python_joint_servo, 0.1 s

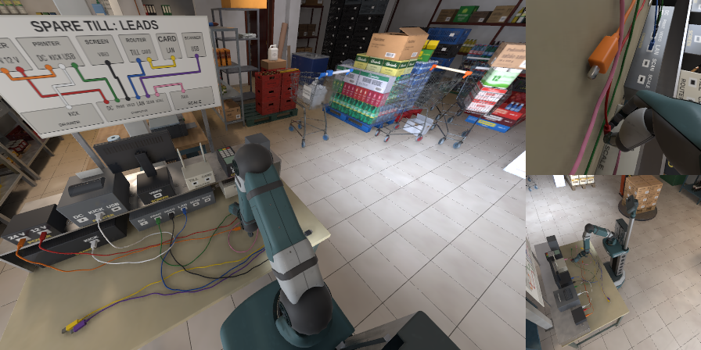R joints 2 47 130 -61 -69, 589 -44 15, 61 -58 -54, 69 72 -1, 0, tips 11 36 124, 17 56 126, 6 38 70. Torso joints 657. Base. Head -28 42. Camera 14 133 766, 66 -35 -67, -47 -88 0
arm.servo_j([0.033, 0.822, 2.264, -1.062, -1.209])
arm.gripper.move(0.000)
arm.move_thumb(0.011, 0.036, 0.124)
arm.move_index(0.017, 0.056, 0.126)
arm.move_middle(0.006, 0.038, 0.070)
torso.move(0.657)
base.move(0.000, 0.000, 0.000)
head.move(-0.490, 0.734)

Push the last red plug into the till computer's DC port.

arm.servo_j([-0.010, 0.778, 2.318, -1.073, -1.207])
arm.gripper.move(0.001)
arm.move_thumb(0.018, 0.061, 0.114)
arm.move_index(0.021, 0.031, 0.114)
arm.move_middle(0.006, 0.038, 0.069)
